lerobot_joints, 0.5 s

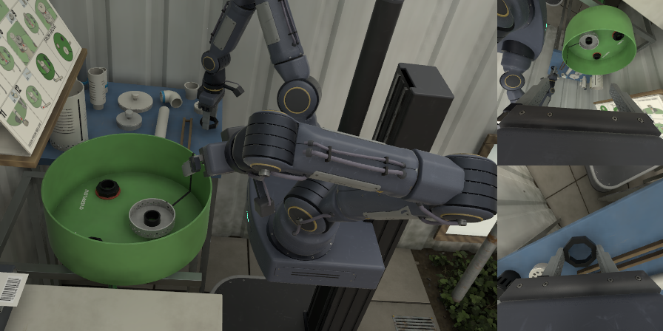R joints 16 26 -29 124 -9 19 -14, 292 -402 811, 1 -1 -100, 33 94 0, 55. L joints -36 -33 -35 106 1 85 -68, 274 271 1182, 26 -63 -73, 93 38 0, 110. Torso joints 505. Base. Camera 307 965 1749, -9 -77 -63, -99 1 13
{"right_j1.pos": 15.8, "right_j2.pos": 25.9, "right_j3.pos": -29.0, "right_j4.pos": 124.1, "right_j5.pos": -8.6, "right_j6.pos": 19.2, "right_j7.pos": -13.7, "right_grip.pos": 50, "left_j1.pos": -35.7, "left_j2.pos": -33.2, "left_j3.pos": -34.8, "left_j4.pos": 106.4, "left_j5.pos": 1.1, "left_j6.pos": 85.1, "left_j7.pos": -67.8, "left_grip.pos": 100, "t1.pos": 505.4, "forward.pos": 0.0, "left.pos": 0.0, "turn_left.pos": 0.0}

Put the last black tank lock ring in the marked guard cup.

{"right_j1.pos": -3.4, "right_j2.pos": 17.6, "right_j3.pos": -30.6, "right_j4.pos": 128.1, "right_j5.pos": -19.2, "right_j6.pos": 29.3, "right_j7.pos": -10.4, "right_grip.pos": 38, "left_j1.pos": -35.7, "left_j2.pos": -33.2, "left_j3.pos": -34.8, "left_j4.pos": 106.4, "left_j5.pos": 1.1, "left_j6.pos": 85.1, "left_j7.pos": -67.8, "left_grip.pos": 100, "t1.pos": 505.4, "forward.pos": -0.2, "left.pos": -0.1, "turn_left.pos": 0.0}
